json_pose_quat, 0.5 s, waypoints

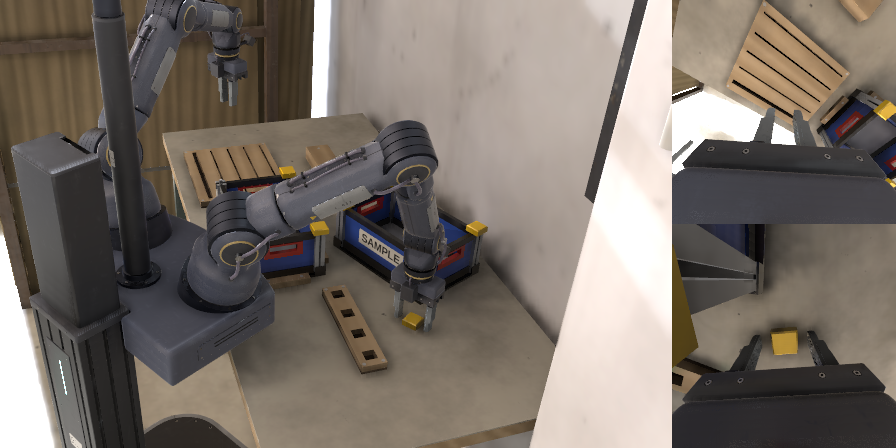R 417 -374 -7, 0 0 -100, 10 -99 0, 65. L 561 398 223, 0 0 -100, -1 -100 0, 26. Base. Camera -705 -1095 1086, 64 55 -54, 67 -74 4
{"right": {"position": [0.417, -0.374, -0.007], "rotation": [0.000, 0.999, 0.050, 0.001], "gripper": 0.065}, "left": {"position": [0.561, 0.398, 0.223], "rotation": [0.000, -1.000, 0.005, -0.001], "gripper": 0.026}, "base": [0.000, 0.000, 0.000]}

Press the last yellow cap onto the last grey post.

{"right": {"position": [0.417, -0.374, -0.006], "gripper": 0.019}}
